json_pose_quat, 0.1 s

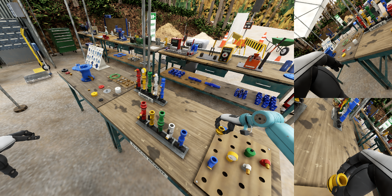R 453 -489 96, 0 0 -100, 98 18 0, 25, tips 15 27 124, 24 67 125, 6 68 125. L 373 389 229, 26 -2 -97, -96 10 -26, 96, tips 15 12 123, 21 -106 124, 4 -106 125. Base. Head -8 38. Camera 134 -12 620, 78 -11 -61, -14 -99 0
{"right": {"position": [0.453, -0.489, 0.096], "rotation": [0.001, -0.642, -0.767, 0.001], "gripper": 0.025, "thumb": [0.015, 0.027, 0.124], "index": [0.024, 0.067, 0.125], "middle": [0.006, 0.068, 0.125]}, "left": {"position": [0.373, 0.389, 0.229], "rotation": [0.089, -0.664, 0.736, -0.096], "gripper": 0.096, "thumb": [0.015, 0.012, 0.123], "index": [0.021, -0.106, 0.124], "middle": [0.004, -0.106, 0.125]}, "base": [0.000, 0.000, 0.000], "head": [-0.139, 0.661]}

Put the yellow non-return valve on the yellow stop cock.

{"right": {"position": [0.475, -0.455, 0.131], "rotation": [0.002, -0.642, -0.767, 0.000], "gripper": 0.010, "thumb": [0.016, 0.041, 0.121], "index": [0.023, 0.060, 0.124], "middle": [0.006, 0.062, 0.123]}, "head": [-0.138, 0.661]}
